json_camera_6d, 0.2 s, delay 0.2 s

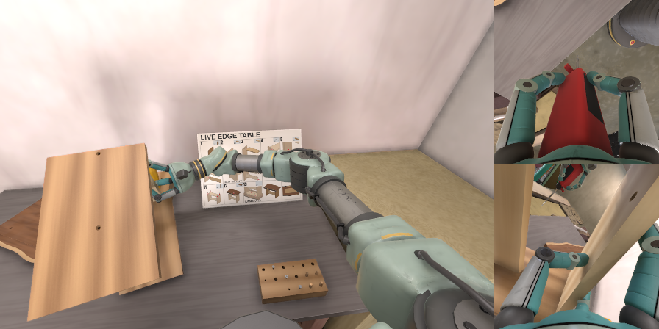R -291 77 545, -86 37 -36, -50 -75 44, 92, tips 0 12 127, 74 35 143, -44 51 147. L -558 253 318, 0 81 59, 100 3 -5, 39, tips 0 25 145, 21 -16 146, -30 -10 145. Base. Head -27 36. Camera 1493, 0 -81 -59
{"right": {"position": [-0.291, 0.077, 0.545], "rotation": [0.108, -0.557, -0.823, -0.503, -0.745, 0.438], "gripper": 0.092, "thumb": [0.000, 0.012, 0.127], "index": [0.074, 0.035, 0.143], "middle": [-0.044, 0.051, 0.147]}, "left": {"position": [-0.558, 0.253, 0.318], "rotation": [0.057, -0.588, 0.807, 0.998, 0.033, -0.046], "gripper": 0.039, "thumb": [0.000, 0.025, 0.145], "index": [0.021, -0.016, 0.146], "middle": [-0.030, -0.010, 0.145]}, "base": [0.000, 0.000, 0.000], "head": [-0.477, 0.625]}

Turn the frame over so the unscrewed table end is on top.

{"right": {"position": [-0.294, 0.126, 0.580], "rotation": [0.034, -0.755, -0.655, -0.517, -0.574, 0.635], "gripper": 0.089, "thumb": [0.000, 0.023, 0.111], "index": [0.073, 0.022, 0.144], "middle": [-0.048, 0.032, 0.150]}, "left": {"position": [-0.558, 0.253, 0.315], "rotation": [0.056, -0.589, 0.806, 0.998, 0.033, -0.046], "gripper": 0.025, "thumb": [-0.001, -0.006, 0.128], "index": [-0.017, 0.006, 0.116], "middle": [0.017, 0.013, 0.109]}, "base": [0.000, 0.000, 0.001], "head": [-0.477, 0.625]}
